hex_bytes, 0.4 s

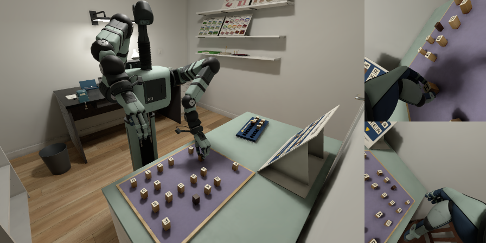R -138 259 467, 0 100 0, 66 0 -75, 81, tips 13 -10 103, 18 89 104, 3 90 105, -11 90 102. L 90 525 667, 1 100 1, -59 0 81, 8, tips 13 -25 104, 13 -54 105, 5 -37 62, -8 -34 56. Base. Camera 561, 0 45 89, 100 1 0

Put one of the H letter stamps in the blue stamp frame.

8008008008008008000008008008008008008008008008008008008007FB800799800800800FFF80778E7DA8138737DA8018007DB8018007E2800800800
